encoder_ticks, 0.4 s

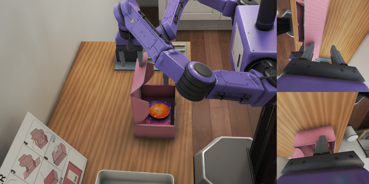R joints 101 38 78 118 -60 -67 4, 408 6 82, 0 43 -90, -100 0 0, 0. L joints 117 28 87 80 -22 -129 9, 529 114 269, 1 0 -100, 100 -1 1, 54. Torso joints 656. Base. Camera 365 1026 980, 12 -72 -68, -99 -10 -7
3203,2482,2939,3388,1368,1290,2099,0,3375,2368,3033,2953,1792,581,2151,54,656,0,0,2048

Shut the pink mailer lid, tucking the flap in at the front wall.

3201,2476,2934,3383,1366,1287,2102,0,3349,2455,3039,3150,1743,652,2210,54,655,0,0,2048
